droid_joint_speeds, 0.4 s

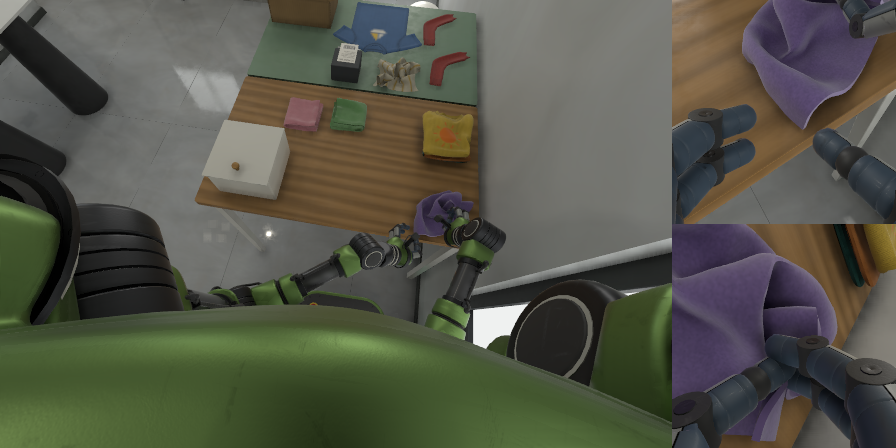R joints 21 -14 108 14 -81 -2, 490 -327 57, 80 -12 -59, 52 -36 78, 0, tips 0 -2 143, 12 -2 144, -12 5 147. L joints -54 -8 97 33 -42 66, 386 -187 65, 69 -40 -60, -60 -78 -18, 34, tips 0 26 145, 12 -25 147, -12 -25 147. Torso joints 672. Base. Camera 87 7 871, 35 5 -93, 15 -99 0

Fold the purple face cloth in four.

[0.00, 0.00, 0.00, 0.00, 0.00, 0.00, 1.00, 0.000, 0.000, 0.000, 0.000, 0.000, 0.000, 0.000, 0.000, 0.000, -0.06, 0.08, -0.33, 0.12, 0.41, -0.19, 0.73, 0.000, 0.000, 0.000, 0.000, 0.000, 0.000, 0.000, 0.000, 0.000, 0.000, 0.000, 0.000, 0.000]
